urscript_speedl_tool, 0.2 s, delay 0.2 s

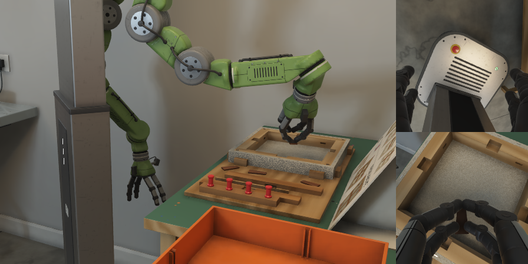R 286 386 1348, -4 85 53, 100 0 7, 0, tips 18 -5 146, 18 7 146, -18 10 147, -18 -12 147. L -180 736 1650, 13 98 -13, 76 -18 -62, 126, tips 18 74 147, 18 -74 147, -18 -74 147, -18 74 147. Base. Camera 1308, 1 28 96, 100 -2 0

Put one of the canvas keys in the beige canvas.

speedl(in_tool([0.171, 0.066, 0.108, 0.74, 0.00, -1.18]), a=5) # right
rq_move(255) # right
set_thumb([0.000, 0.000, 0.000]) # right
set_index([0.000, 0.000, 0.000]) # right
set_middle([0.000, 0.000, 0.000]) # right
set_ring([0.000, 0.000, 0.000]) # right
speedl(in_tool([0.002, 0.000, 0.001, 0.00, 0.00, 0.00]), a=5) # left
rq_move(0) # left
set_thumb([0.000, 0.000, 0.000]) # left
set_index([0.000, 0.000, 0.000]) # left
set_middle([0.000, 0.000, 0.000]) # left
set_ring([0.000, 0.000, 0.000]) # left
set_base([0.000, 0.000, 0.00])
